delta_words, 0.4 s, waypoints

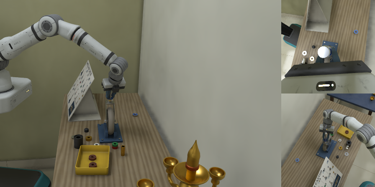R -128 548 1378, -21 86 46, 90 -2 44, 22. Camera 767, 2 36 93, 100 -6 0

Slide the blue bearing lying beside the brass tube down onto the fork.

R down 19 tipnear 1
